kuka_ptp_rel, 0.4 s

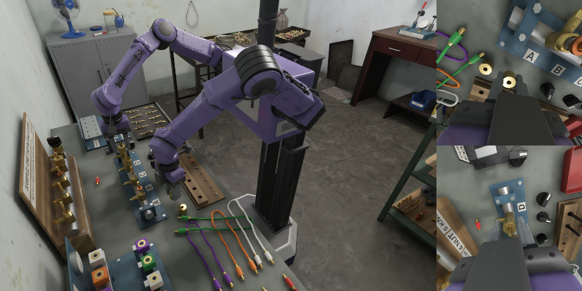R joints 123 13 37 76 -21 -75 147, 587 -131 940, 0 0 -100, -100 2 0, 36. L joints 135 11 26 104 -26 -50 73, 485 134 887, 0 0 -100, 28 -96 0, 27. Torso joints 726. Base. Camera 634 740 1548, -37 -70 -61, -88 48 -1

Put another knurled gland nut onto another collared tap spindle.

R: PTP_REL {A1 -5.57, A2 4.96, A3 10.07, A4 -0.44, A5 -8.53, A6 -6.49, A7 -40.95}
L: PTP_REL {A1 2.04, A2 -0.49, A3 3.30, A4 -11.50, A5 10.25, A6 -15.07, A7 2.65}
L: GRIP(0.4)
